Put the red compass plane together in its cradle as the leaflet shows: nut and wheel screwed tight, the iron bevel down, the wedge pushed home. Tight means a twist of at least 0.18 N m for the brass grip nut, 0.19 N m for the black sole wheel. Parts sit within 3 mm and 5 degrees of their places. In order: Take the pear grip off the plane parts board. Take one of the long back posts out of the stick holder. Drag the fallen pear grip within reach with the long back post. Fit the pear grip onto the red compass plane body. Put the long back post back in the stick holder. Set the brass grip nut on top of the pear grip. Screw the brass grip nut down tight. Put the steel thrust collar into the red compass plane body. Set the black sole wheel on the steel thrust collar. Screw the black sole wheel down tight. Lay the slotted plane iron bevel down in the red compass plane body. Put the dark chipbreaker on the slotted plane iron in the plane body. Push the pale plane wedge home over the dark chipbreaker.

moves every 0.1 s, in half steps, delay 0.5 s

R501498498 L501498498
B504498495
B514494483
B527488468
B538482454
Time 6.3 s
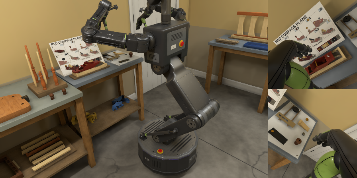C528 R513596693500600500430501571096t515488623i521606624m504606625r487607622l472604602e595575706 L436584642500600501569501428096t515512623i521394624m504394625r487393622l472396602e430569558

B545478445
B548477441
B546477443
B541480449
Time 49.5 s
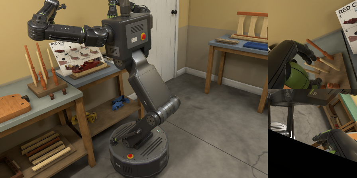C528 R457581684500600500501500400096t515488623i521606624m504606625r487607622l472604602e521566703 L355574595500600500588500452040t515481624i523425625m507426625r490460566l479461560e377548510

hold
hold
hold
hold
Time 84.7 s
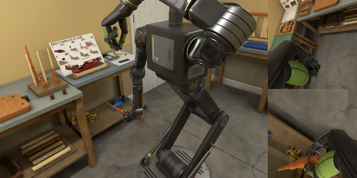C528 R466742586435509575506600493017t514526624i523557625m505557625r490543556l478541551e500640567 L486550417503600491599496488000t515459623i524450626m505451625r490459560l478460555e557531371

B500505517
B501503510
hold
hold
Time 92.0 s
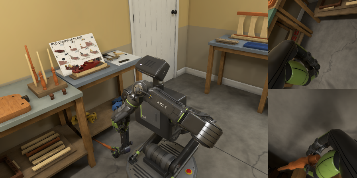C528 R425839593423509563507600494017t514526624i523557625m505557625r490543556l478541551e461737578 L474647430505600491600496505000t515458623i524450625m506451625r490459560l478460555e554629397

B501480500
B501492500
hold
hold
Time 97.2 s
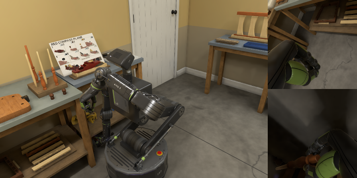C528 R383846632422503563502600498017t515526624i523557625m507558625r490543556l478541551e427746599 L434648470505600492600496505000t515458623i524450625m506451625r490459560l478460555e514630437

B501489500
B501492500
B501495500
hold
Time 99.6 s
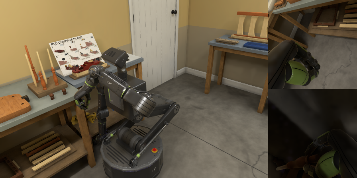C528 R373848641422506563505600496017t515526624i526556625m507558625r490543556l478541551e418746603 L425648478505600491600496505000t515458623i524450625m506451625r490459560l478460555e505630445

R522496483502500501500
R522494483503500502500
R511494491
hold
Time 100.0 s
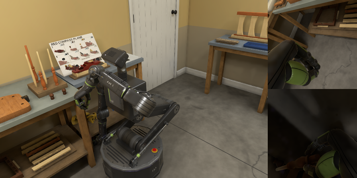C528 R375848639423507563505600496017t515526624i525557625m507558625r490543556l478541551e419746602 L425648478505600491600496505000t515458623i524450625m506451625r490459560l478460555e505630445

R499498502
hold
Rt505527491m499487493
hold
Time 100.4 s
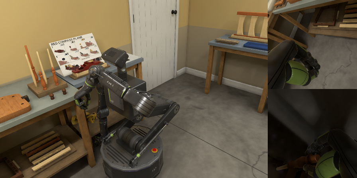C528 R379848636423505563504600497017t515526624i525557625m506558625r490543556l478541551e419746605 L425648478505600491600496505000t515458623i524450625m506451625r490459560l478460555e505630445

hold
hold
hold
hold
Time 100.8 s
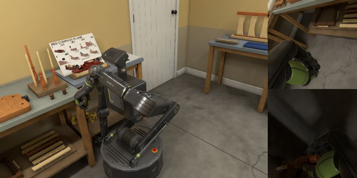C528 R380848635423505563504600497017t515526624i525557625m506557625r490543556l478541551e419746606 L425648478505600491600496505000t515458623i524450625m506451625r490459560l478460555e505630445

hold
R496494509500498500500
R490492517500496500500
R480494518498492499500
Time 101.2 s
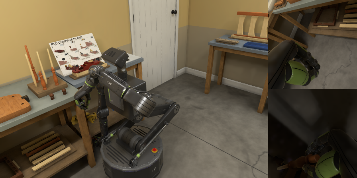C528 R380848635423505563504600497017t516526624i525557625m506557625r490543556l478541551e419746606 L425648478505600491600496505000t515458623i524450625m506451625r490459560l478460555e505630445

R477500511497492498500
R479502512496494495500
R488506506496496492500
R496508502496498492500
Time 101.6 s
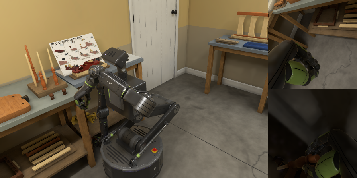C528 R379847636422505563504600497017t516526624i525557625m506557625r490543556l478541551e418746607 L425648478505600492600496505000t515458623i524450625m506451625r490459560l478460555e505630445

R504508498495500494500
R503504500
R503500502498502499500
R505500503500504500500
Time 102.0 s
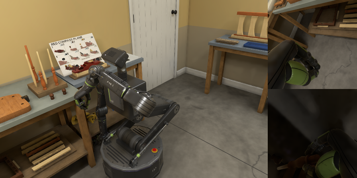C528 R375847639419508559506600495017t517526624i525557625m506557625r490543556l478541551e415744612 L425648478505600491600496505000t515458623i524450625m506451625r490459560l478460555e505630445

R505498506500506500500
R505498503500506500500
R503498507500506500500
R505498506500506500500
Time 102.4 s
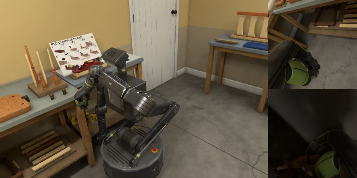C528 R375849639420513558510599492017t517526624i525557625m506557625r490543556l478541551e414743613 L425648478505600491600496505000t515458623i524450625m506451625r490459560l478460555e505630445

R505498506502506501500
R505498506502506501500 Lt501499499
R505498503500506500500
R505498506501506498500
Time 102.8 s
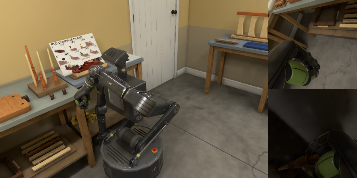C528 R376849640422514561510599491017t517526624i525557625m506557625r490543556l478541551e414743614 L425648478505600491600496505000t515458623i524450625m506451625r490459560l478460555e505630445

R505500506500506500500
R507498505500504500500
R507498505500504500500
R505498506500506500500t502527491i495485493m499488494
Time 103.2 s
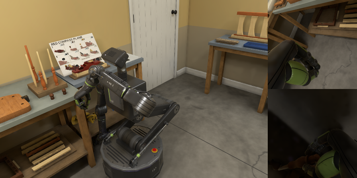C528 R377849641424513564510599491017t517526624i525557625m506557625r490543556l478541551e414744613 L425648478505600491600496505000t515458623i524450625m506451625r490459560l478460555e505630445

R507498505500506500500
R505498506502506501500
R507500505502506501500
R505500503500506500500
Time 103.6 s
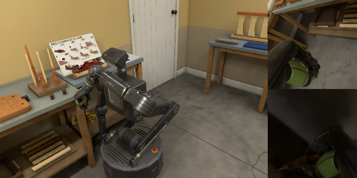C528 R379849643427514567510599490017t517526624i525557625m506557625r490543556l478541551e414743614 L425648478505600491600496505000t516459623i524450625m506451625r490459560l478460555e505630445

R505498503500506500500
R507498505500506500500 Lt500498500
R507498505500506500500
R505498506500506500500
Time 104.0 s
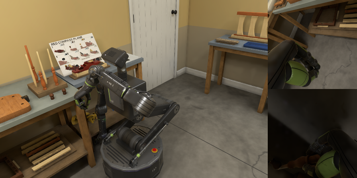C528 R380849644430514570509599490017t516526624i523558625m506557625r490543556l478541551e414743614 L425648478505600491600496505000t516459623i524450625m506451625r490459560l478460555e505630445

R507498505501506498500t501527491
R507498505501506498500
R507498505500506500500
R507498505
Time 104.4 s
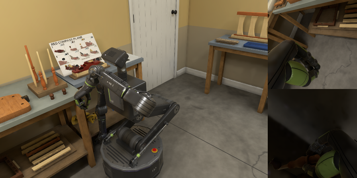C528 R381849645433514573509599489017t516526624i522558625m506557625r490543556l478541551e415744614 L425648478505600491600496505000t516459623i524450625m506451625r490459560l478460555e505630445

R505498503502504501500
R505498503502504501500
R503498502500504500500
hold
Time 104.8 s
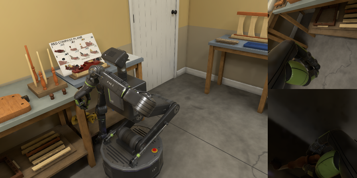C528 R383849646436514576509599489017t516526624i522558625m506557625r490543556l478541551e414743614 L425648478505600491600496505000t516459623i524450625m506451625r490459560l478460555e505630445

Rt500527491
hold
hold
hold
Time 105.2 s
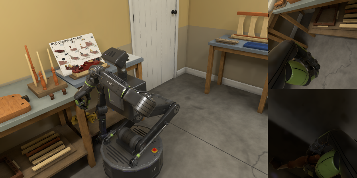C528 R384849647439514578508599489017t516526624i522558625m506557625r490543556l478541551e415743614 L425648478505600491600496505000t516459623i524450625m506451625r490459560l478460555e505630445

hold
R500500500
R503500500
R504498501500504500500
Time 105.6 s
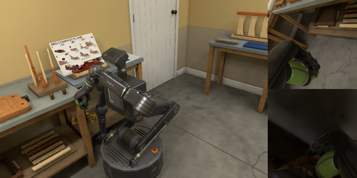C528 R384849648439514578508599489017t515526624i522558625m506557625r490543556l478541551e415743614 L425648478505600491600496505000t516459623i524450625m506451625r490459560l478460555e505630445

R508498503500508500500
R510498507500508500500
R513498507500510500500
R511498508500510500500
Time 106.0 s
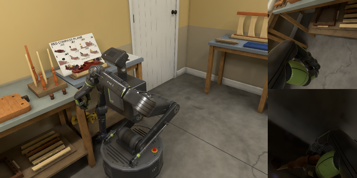C528 R384849648439514578508599489017t514526624i522558625m506557625r490543556l478541551e415744614 L425648478505600491600496505000t516459623i524450625m506451625r490459560l478460555e505630445

R513500507500510500500
R513498507500510500500
R514498505500510500500i499485494
R513498507502510501500
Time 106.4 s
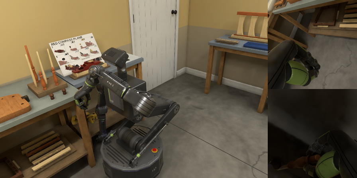C528 R386849648443514581508599488017t514526624i522558625m506557625r490543556l478541551e415743614 L425648478505600491600496505000t516459623i524450625m506451625r490459560l478460555e505630445

R514500505500510500500
R512498504500512500500i496487495
R513498507501512498500
R514498505501510498500t504527491
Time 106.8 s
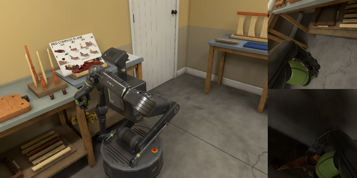C528 R389849650449514585507599487017t514526624i522557625m506557625r490543556l478541551e415743615 L425648478505600491600496505000t516459623i524450625m506451625r490459560l478460555e505630445

R514498505500510500500
R514498505502510501500
R514498505502510501500
R513500502500510500500t505527491i497486494
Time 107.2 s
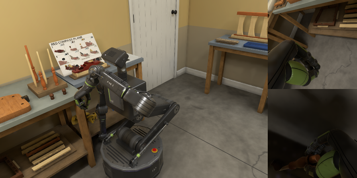C528 R392849651456514589506599487016t513526624i525556625m506558625r490543556l478541551e416744615 L425648478505600491600496505000t516459623i524450625m506451625r490459560l478460555e505630445

R513498502500510500500
R515498503500510500500
R514498505500510500500
R515498503500510500500
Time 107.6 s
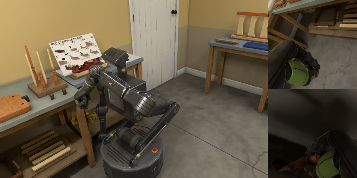C528 R396849653463514592505599487017t513526624i524557625m506558625r490543556l478541551e416744615 L425648478505600491600496505000t516459623i524450625m506451625r490459560l478460555e505630445

R513498502500510500500
R513498502500512500500
R513498502501512498500
R514500500501510498500
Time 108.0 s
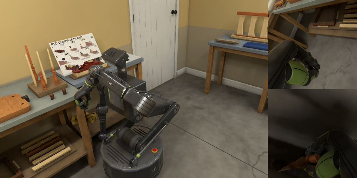C528 R399849653470514594504599486017t514526624i525557625m506558625r490543556l478541551e417744615 L425648478505600491600496505000t516459623i524450625m506451625r490459560l478460555e505630445

R514500500500510500500t505527491
R514498500502510501500
R513498502502510501500
R513498499500510500500
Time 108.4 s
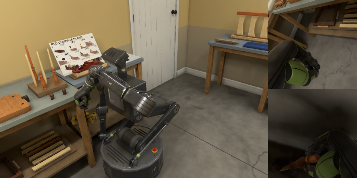C528 R402849654477515596502599486017t514526624i525557625m506558625r490543556l478541551e417744616 L425648478505600491600496505000t516459623i524450625m506451625r490459560l478460555e505630445

R514498500500510500500
R514498500500510500500
R514498500500510500500
R513498499500510500500
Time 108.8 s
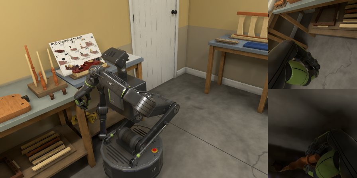C528 R406849655485514598502599486017t514526624i525557625m506558625r490543556l478541551e417744615 L425648478505600491600496505000t516459623i524450625m506451625r490459560l478460555e505630445

R514498500500510500500
R513498499500510500500
R510498500501508498500
R508498499501506498500t506527491i496485494
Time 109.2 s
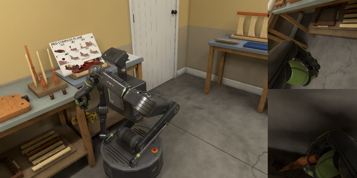C528 R409850654493514599500599486017t515526624i525557625m506558625r490543556l478541551e418744615 L425648478505600491600496505000t516459623i524450625m506451625r490459560l478460555e505630445

R506498499500504500500
hold
R502498501502502501500
hold
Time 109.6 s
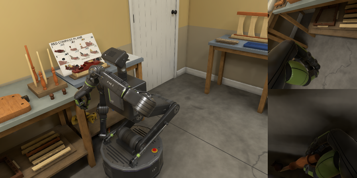C528 R412849654499515599499599485017t515526624i525557625m506558625r490543556l478541551e418744616 L425648478505600491600496505000t516459623i524450625m506451625r490459560l478460555e505630445

Rt502527491i497484493
hold
hold
hold
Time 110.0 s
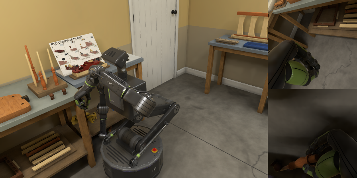C528 R414849654502515599499599485017t517526624i524558626m506557625r490543556l478541551e418744616 L425648478505600491600496505000t516459623i524450625m506451625r490459560l478460555e505630445

R499498502
Rt501527491
hold
hold
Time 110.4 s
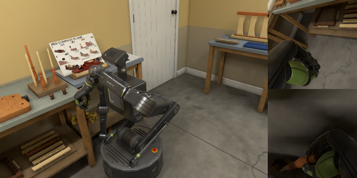C528 R414849654503514599499599486017t517526624i525557625m506557625r490543556l478541551e418744615 L425648478505600491600496505000t516459623i524450625m506451625r490459560l478460555e505630445

B498503500
B491514500
B482526500
B476535500
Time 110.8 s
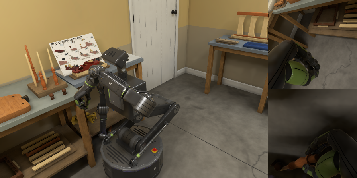C528 R414849654503514599499599486017t517526624i525557625m506557625r490543556l478541551e418744615 L425648478505600491600496505000t516459623i524450625m506451625r490459560l478460555e505630445

R500496500 B476535500
B481527500
B491513500
hold
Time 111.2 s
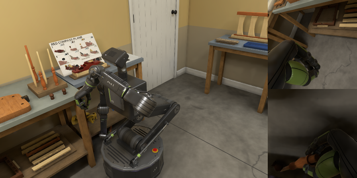C528 R416850654503514599499599486017t516526624i525557625m506557625r490543556l478541551e421744615 L427648478505599491600495505000t516459623i524450625m506451625r490459560l478460555e508630444

hold
hold
hold
hold
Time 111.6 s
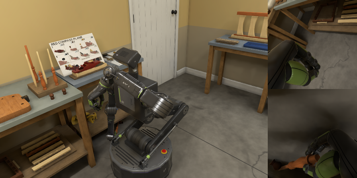C528 R433849650503514599498599486017t516526624i525557625m506557625r490543556l478541551e437744611 L446648474504600492600496505000t516459623i524450625m506451625r490459560l478460555e524630440

hold
hold
R503498500500502500500
R506498499501504498500
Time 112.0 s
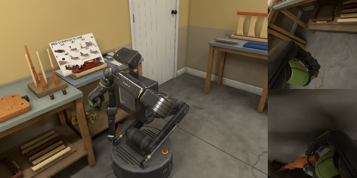C528 R433850650503514599499599486017t516526624i525557625m506557625r490543556l478541551e438744610 L445648474505600492600495505000t516459623i524450625m506451625r490459560l478460555e525630440

R506498499501506498500
R508498496500510500500
R510496497500512500500
R511496498500512500500
R512498497500514500500
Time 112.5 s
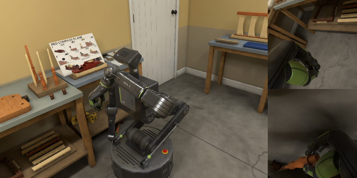C528 R434850650504514599499599486017t516526624i525557625m506557625r490543556l478541551e438744611 L445648474505600491600496505000t516459623i524450625m506451625r490459560l478460555e525630440

R512498497500514500500
R511498495500514500500
R511496495500514500500
R512496494500514500500
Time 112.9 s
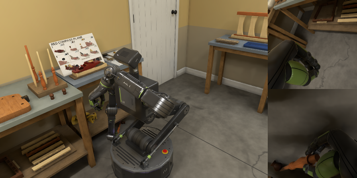C528 R436849649510514598498599486017t516526624i525557625m506557625r490543556l478541551e438744611 L445648474505600491600496505000t516459623i524450625m506451625r490459560l478460555e525630440

R511496495500514500500
R511498495500514500500
R512498494500514500500
R511498491500514500500
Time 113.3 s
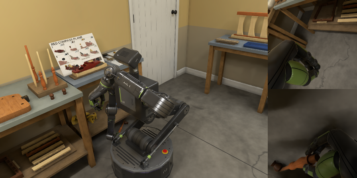C528 R439849648520515597496599486017t516526624i525557625m506557625r490543556l478541551e438744611 L445648474505600491600496505000t516459623i524450625m506451625r490459560l478460555e525630440

R510496493500514500500
R509496494500514500500
R511498495500514500500
R510498493500514500500
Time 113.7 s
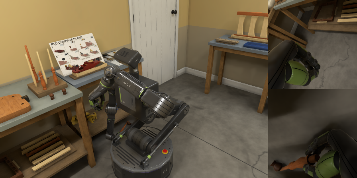C528 R441849647530515594495599486017t516526624i525557625m506557625r490543556l478541551e437744612 L445648474505600491600496505000t516459623i524450625m506451625r490459560l478460555e525630440

R510498490500514500500
R510496493500512500500
R510496493500514500500
R507496493500514500500
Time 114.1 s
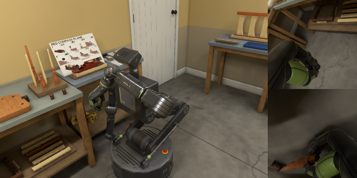C528 R444849645540516590493599486017t516526624i525557625m506557625r490543556l478541551e437743612 L445648474505600491600496505000t516459623i524450625m506451625r490459560l478460555e525630440

R507498493500514500500
R509498491500514500500
R509498491500514500500
R509498491500514500500
